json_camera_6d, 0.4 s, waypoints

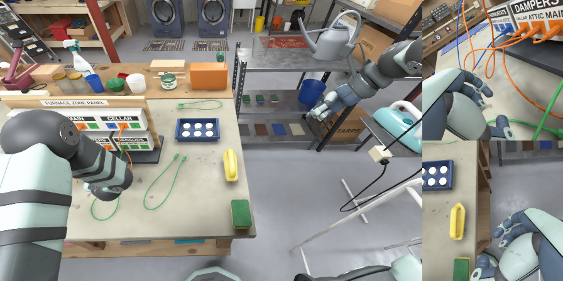R 269 -67 490, -76 61 23, 28 -1 96, 20, tips 14 17 91, 14 62 92, 5 37 62, -8 34 55. L -411 163 678, -12 30 95, 98 20 6, 19, tips 14 -17 91, 14 -62 92, 5 -37 62, -8 -34 56. Base. Head -8 49. Camera 676, 0 -66 -75
{"right": {"position": [0.269, -0.067, 0.490], "rotation": [-0.583, -0.796, 0.164, 0.278, -0.007, 0.960], "gripper": 0.020, "thumb": [0.014, 0.017, 0.091], "index": [0.014, 0.062, 0.092], "middle": [0.005, 0.037, 0.062], "ring": [-0.008, 0.034, 0.055]}, "left": {"position": [-0.411, 0.163, 0.678], "rotation": [0.174, -0.931, 0.321, 0.977, 0.203, 0.060], "gripper": 0.019, "thumb": [0.014, -0.017, 0.091], "index": [0.014, -0.062, 0.092], "middle": [0.005, -0.037, 0.062], "ring": [-0.008, -0.034, 0.056]}, "base": [0.000, 0.000, 0.000], "head": [-0.147, 0.849]}

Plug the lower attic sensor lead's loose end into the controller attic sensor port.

{"right": {"position": [0.269, -0.066, 0.490], "rotation": [-0.583, -0.796, 0.164, 0.279, -0.007, 0.960], "gripper": 0.020, "thumb": [0.014, 0.017, 0.090], "index": [0.013, 0.062, 0.092], "middle": [0.005, 0.037, 0.062], "ring": [-0.009, 0.034, 0.056]}, "left": {"position": [-0.426, 0.167, 0.685], "rotation": [0.397, -0.863, 0.311, 0.916, 0.349, -0.201], "gripper": 0.019, "thumb": [0.014, -0.017, 0.091], "index": [0.014, -0.062, 0.092], "middle": [0.005, -0.037, 0.063], "ring": [-0.008, -0.034, 0.056]}, "base": [0.000, 0.000, 0.000], "head": [-0.147, 0.849]}
